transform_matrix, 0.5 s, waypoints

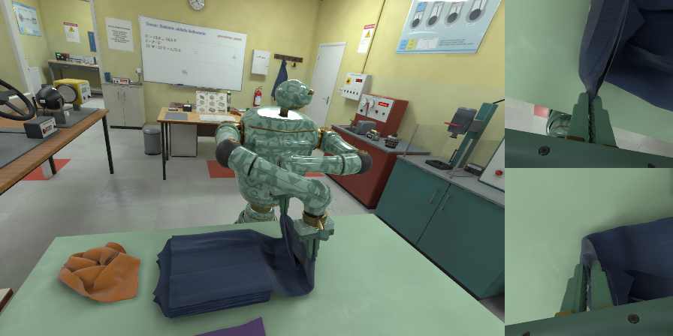R 593 -43 949, 11 14 -98, 0 -99 -14, 7. L 368 -48 949, 0 14 -99, 1 -99 -14, 4. Base. Camera 1043 -423 1459, -87 28 -41, 25 96 13
right matrix: 0.994 0.004 0.108 0.593 -0.012 -0.990 0.143 -0.043 0.107 -0.143 -0.984 0.949; gripper: 0.007
left matrix: 1.000 0.012 -0.003 0.368 0.012 -0.990 0.137 -0.048 -0.001 -0.137 -0.991 0.949; gripper: 0.004
base: 0.000 0.000 0.000

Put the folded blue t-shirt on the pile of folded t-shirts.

right matrix: 0.994 0.004 0.108 0.594 -0.012 -0.989 0.145 -0.043 0.108 -0.145 -0.984 0.948; gripper: 0.008
left matrix: 1.000 0.012 -0.004 0.368 0.012 -0.990 0.140 -0.049 -0.002 -0.140 -0.990 0.948; gripper: 0.002
base: 0.001 -0.133 0.002
